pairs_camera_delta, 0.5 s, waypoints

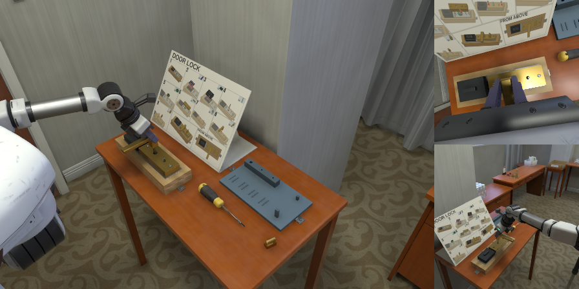R -213 -25 1151, 37 48 80, 66 47 -59, 22. Base. Camera 865, -4 -76 -65

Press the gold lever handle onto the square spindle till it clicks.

position x=+0 y=+9 z=+7 rotation rx=-0.2 ry=+0.2 rz=-0.2 grip=-22 | base forward=+0 left=+0 turn_left=+0.0
